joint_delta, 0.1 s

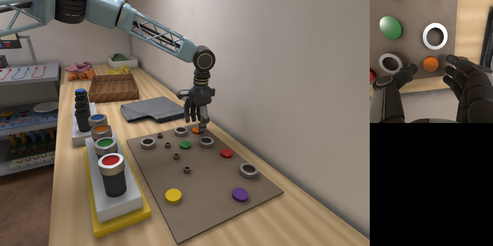R joints 12 76 -57 74 -112 -65 78, 690 -527 860, 5 3 -100, 90 42 6, 66, tips 0 -46 176, 30 43 178, 0 44 178, -30 44 178. Torso joints 583. Camera -123 -554 1279, 88 9 -46, 11 -99 2

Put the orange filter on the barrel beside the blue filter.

R502505503497503503500496t500503500i500497500m500497500r500497500
